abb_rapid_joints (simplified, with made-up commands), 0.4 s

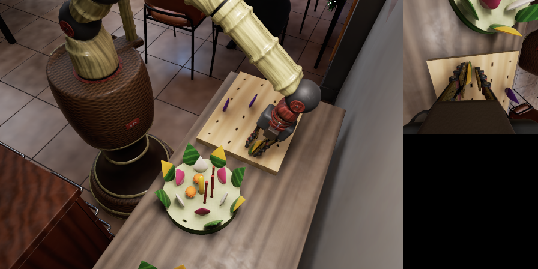R joints -18 45 14 68 -1 70 88, 646 203 880, -29 -11 -95, -89 -33 31, 23. Torso joints 198. Base. Camera 935 -266 1640, -46 39 -80, 66 75 -1
MoveAbsJ [-18.4,45.1,14.2,67.9,-0.7,70.5,88.5], v10, fine, tool0;
g_MoveTo 22.8;
Set_torso [197.6];
Set_base [0.0,0.0,0.0];

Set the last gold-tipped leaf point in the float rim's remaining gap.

MoveAbsJ [-18.4,45.3,14.3,67.8,-0.7,70.3,88.5], v10, fine, tool0;
g_MoveTo 9.8;
Set_base [0.1,0.1,0.0];
